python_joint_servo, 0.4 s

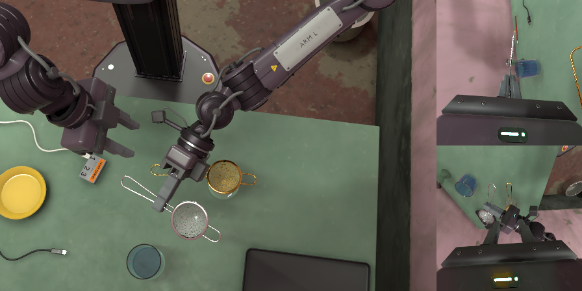R joints 132 14 -113 101 -35 32 106, 441 130 1122, 3 49 -87, -100 -1 -4, 41. L joints 20 80 -48 130 3 -25 158, 528 185 998, 85 -39 -35, -30 19 -94, 2. Torso joints 722. Camera 661 308 1891, -28 -3 -96, -12 99 1
right.servo_j([2.306, 0.240, -1.967, 1.763, -0.607, 0.563, 1.842])
right.gripper.move(0.041)
left.servo_j([0.357, 1.389, -0.838, 2.277, 0.047, -0.428, 2.759])
left.gripper.move(0.002)
torso.move(0.722)

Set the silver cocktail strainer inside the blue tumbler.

right.servo_j([2.306, 0.242, -1.967, 1.764, -0.607, 0.563, 1.842])
left.servo_j([0.354, 0.788, -1.026, 2.034, 0.768, -0.603, 2.080])
left.gripper.move(0.000)
